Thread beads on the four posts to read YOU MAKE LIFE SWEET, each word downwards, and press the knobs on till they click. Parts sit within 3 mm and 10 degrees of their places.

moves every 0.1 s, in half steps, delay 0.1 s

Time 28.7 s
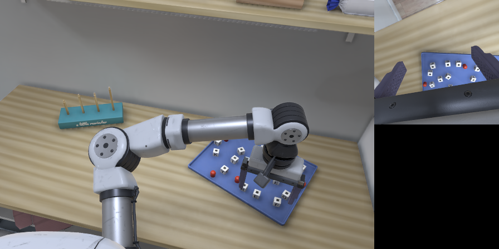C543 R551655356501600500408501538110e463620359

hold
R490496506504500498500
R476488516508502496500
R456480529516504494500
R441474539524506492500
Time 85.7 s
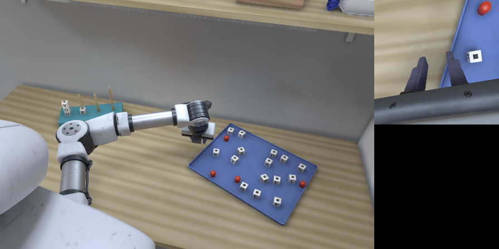C543 R520703445509591540598499480032e427653401

R567514474500506500500
R548510484
R532508488
R517504495
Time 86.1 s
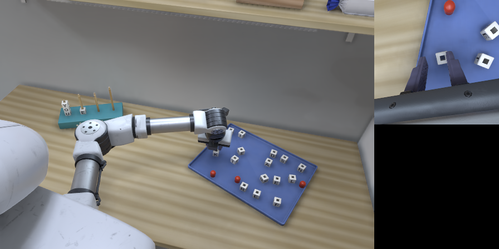C543 R531705441510591540598499478032e436654402

hold
R500500500
hold
hold
R500508500
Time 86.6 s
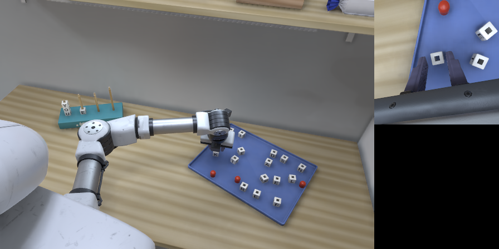C543 R532705441510591540598499478032e437654402

R500518500
R500528500
R498530500
R500524500
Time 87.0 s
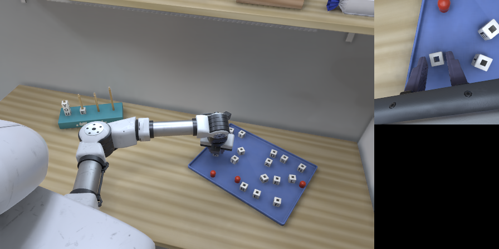C543 R532710441510591540598499478032e437657402

R500514500
R500506500
hold
hold
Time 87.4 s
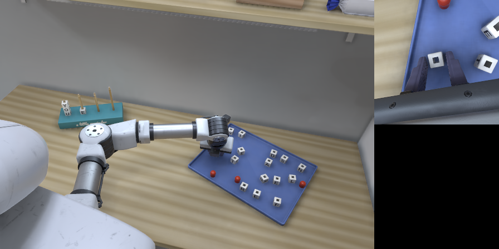C543 R532712441510591540598499478032e437658402

R500500500500502500468
hold
R500500500500500500500
hold
hold
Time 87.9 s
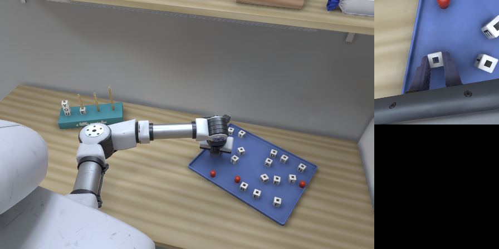C543 R532712441510591540597499477022e437658402

hold
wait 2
R500478500
R498454500
R485440507
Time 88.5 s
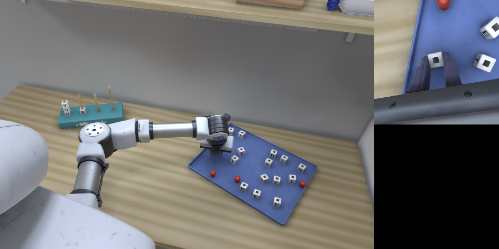C543 R532708441510591540597499477021e436656402

R464442514500498500500
R433450526500496500500
R410458532500494500500
R397468538500492500500
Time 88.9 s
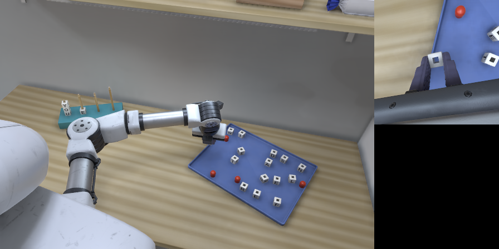C543 R519697446509591540598499480021e426650400

R393474539500490500500e419498477
R391480539500490500500
R391480539500490500500
R393478539500490502500
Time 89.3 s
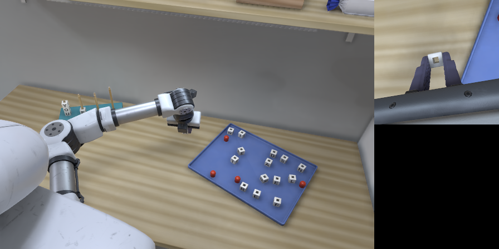C543 R497692454507591541599499486021e410650395

R393478539498490502500
R393478541500492500500
R391478541500492500500
R391478539500490500500
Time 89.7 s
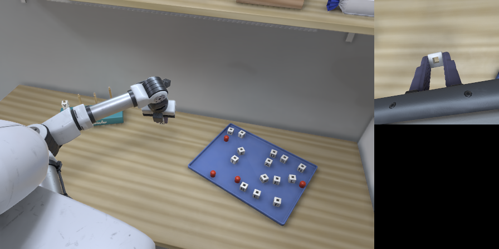C543 R475688462504591541600499493021e398648389

R393478539500490500500
R393478541500490500500
R393478541500490502500
R393478539500490502500
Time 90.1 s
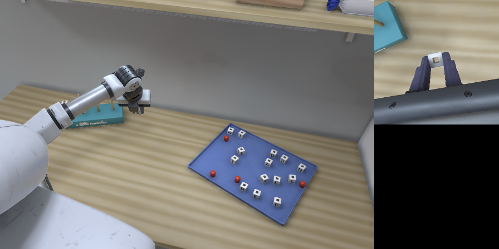C543 R452683471501591541600499500021e390646383

R393478539500492500500
R393478539500492500500
R393478539500490500500
R391478539502490500500
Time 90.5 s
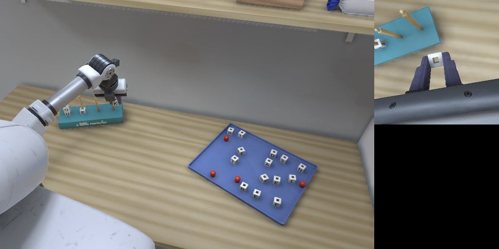C543 R430678479498591541600499506021e385645379

R393480539502490500500
R395486538500492502500
R399492538500492502500
R412498533500492502500
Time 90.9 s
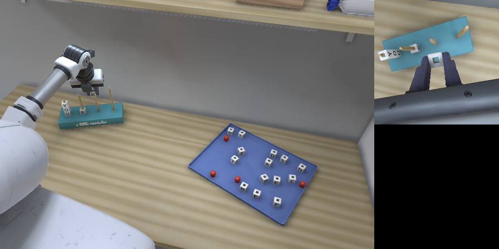C543 R408675487495591541599499513021e385643379

R429504526500494500500
R450504519
R466504512502498502500
R483502507
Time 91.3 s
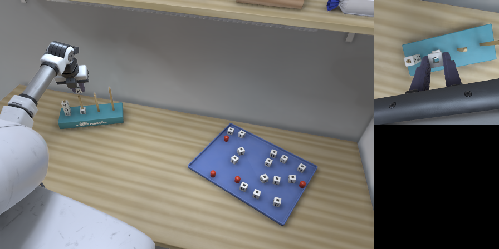C543 R396676491494591541599500515021e387643380

hold
hold
hold
R500518498
R500534498
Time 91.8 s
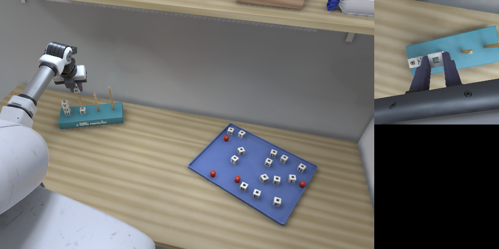C543 R396676492493591542599500516021e386644380

R500536500
R500522500500500498500e498518502
R500510500
hold
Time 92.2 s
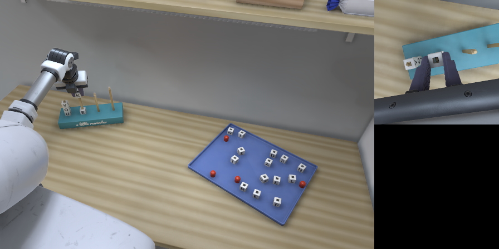C543 R395682491494591541599499516021e385647380

hold
hold
R500518500
R500538500
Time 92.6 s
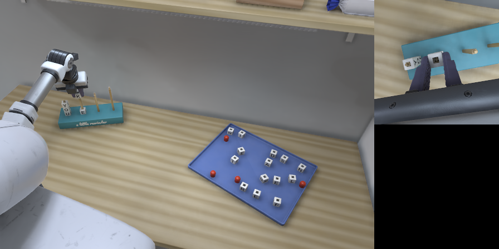C543 R395683492494591541599499516021e385648380

R500558500
R502564500
R500556500
R500540500500500500511
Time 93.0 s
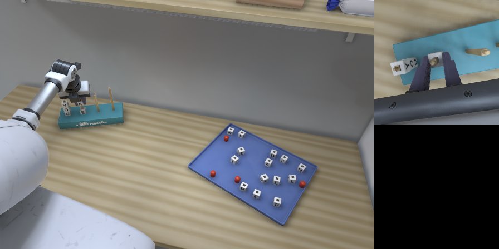C543 R395696492494591541599499516021e384654379

R500520500
hold
hold
hold
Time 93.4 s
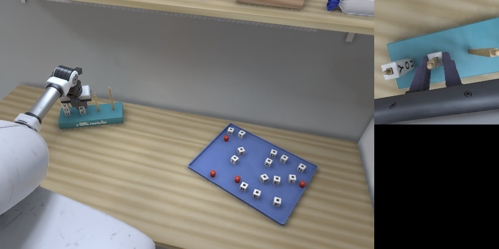C543 R395698492494591541599499516032e384655379

hold
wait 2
R500476500
R500450500
R500424500
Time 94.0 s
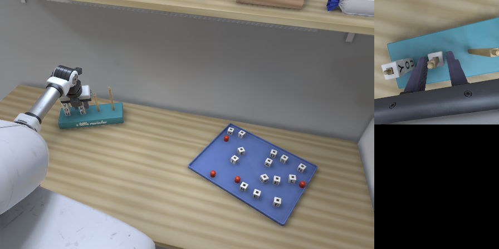C543 R395695492494591541599499516032e384653379

R502416500
R510424496
R525442492
R556466482500504500500
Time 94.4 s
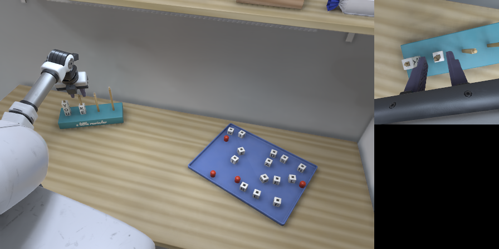C543 R397679491494591541599499516032e386645380

R585486473500510500500
R604504466500512500500
R609514463498514500500
R611520462498514500500e503516504
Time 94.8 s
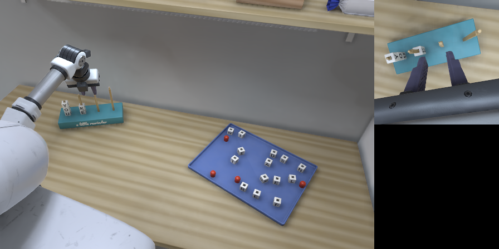C543 R415677485497591542600499509032e384645379

R611520462500514500500
R611520462500514500500
R611518462500516500500
R612518464500516498500
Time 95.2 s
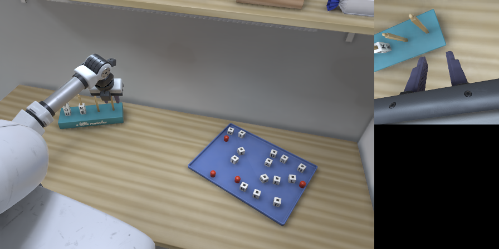C543 R438681477500591542600500499032e387647381

R612518464500514498500
R611520462498514500500
R609520463498514500500
R609518463500514500500
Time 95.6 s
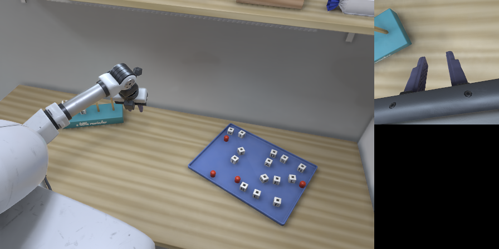C543 R461685469505591541599500488032e393648386

R611518462500514498500
R611518462500516498500
R611520462500516500500e554514531
R611520462500514500500
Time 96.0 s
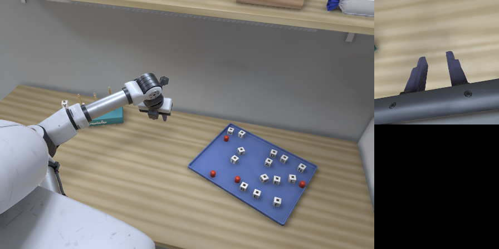C543 R484689461510591540598499478032e403649392

R611520462500514500500
R609518463500514500500
R611518462500514500500
R612518464500514500500
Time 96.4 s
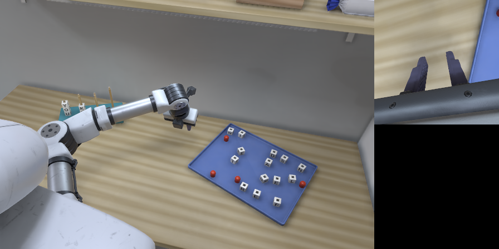C543 R507693453513591539595500468032e417651398

R611518462500514500500
R609518463500514498500
R609518463500514498500
R609518463500516500500
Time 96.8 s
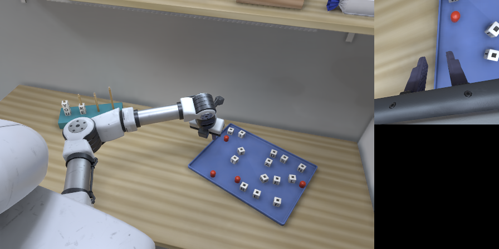C543 R530697445517591537591499459032e434652402

R611518462500516500500
R611518462500514500500
R611518462500514500500
R607518463502514500500
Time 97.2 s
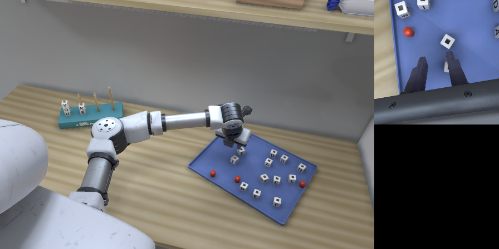C543 R553701437521591535586500449032e454653402

R602518466502514498500
R590516470500512498500
R573512475500508500500
R553508481
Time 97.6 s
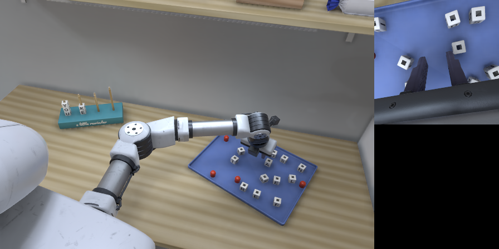C543 R573704431524591533581499442032e471654399

R534504488502502498500
R517502495500502498500
hold
hold
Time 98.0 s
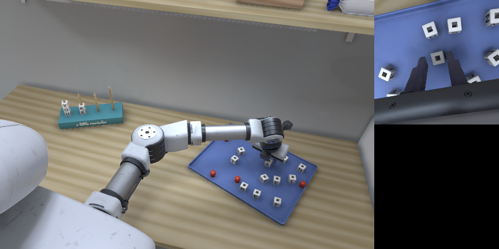C543 R579705429525591533580499440032e475655397

R500500498
R500502500
R500510500500496500500
R500518500500494500500
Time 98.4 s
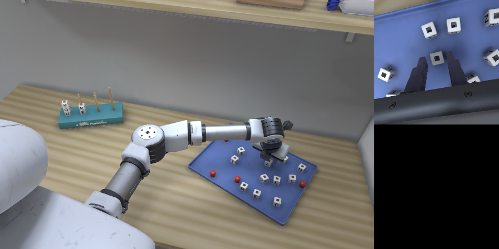C543 R580706428525591533580499441032e475655397

R500526498
R500528500
R500524500
R500516500
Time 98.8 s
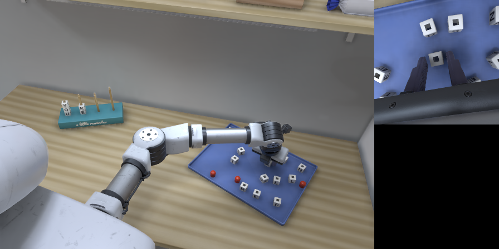C543 R579711428524591533582499443032e475657397

R500508500
hold
hold
R500500500500500500468
hold
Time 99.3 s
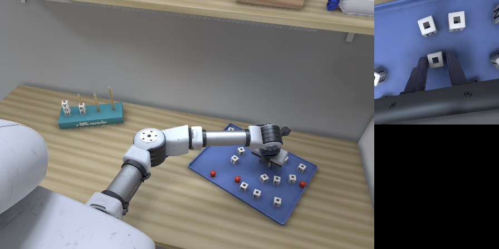C543 R580712428524591533582499443032e475658397

hold
hold
hold
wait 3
R500476500
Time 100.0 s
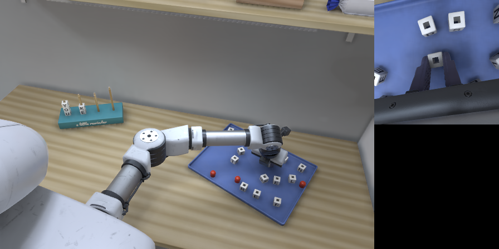C543 R580712428524591533582499443021e475658397

R498454500
R483440505
R464444512500498500500
R433454524500494500500
